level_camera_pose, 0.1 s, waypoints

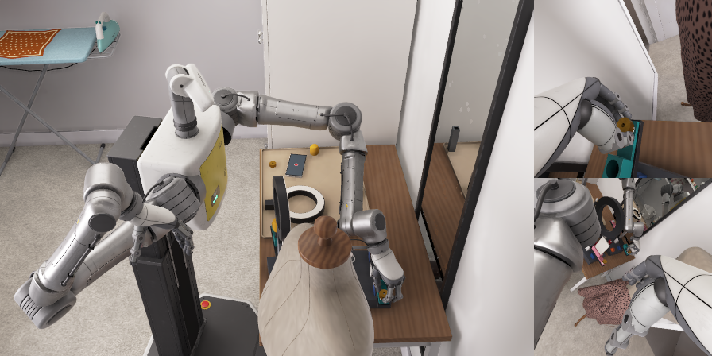R -280 945 845, -8 97 -21, 88 17 45, 104, tips 9 -10 133, 25 112 135, 7 113 135, -11 113 131. L 302 1366 1031, -1 100 2, -57 -2 82, 22, tips 15 -31 134, 26 -68 136, 7 -71 135, -11 -44 66. Base. Camera 1515, -2 65 76, 100 4 0
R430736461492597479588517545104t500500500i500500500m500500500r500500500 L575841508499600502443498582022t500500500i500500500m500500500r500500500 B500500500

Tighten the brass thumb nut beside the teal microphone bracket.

R430736461491597479588518545104 L576841508498600500472499596008t501489497i499507498m500505498r500499497 B500500501
